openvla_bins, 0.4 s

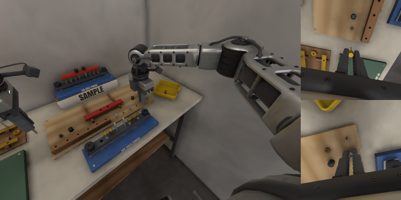R -39 -1 550, 0 75 67, 65 50 -57, 9. L -349 71 335, 0 74 67, 65 51 -57, 11. Base. Camera 385, 0 -75 -67

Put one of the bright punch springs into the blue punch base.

128 125 126 128 128 128 0 128 128 128 128 128 128 0 128 128 128
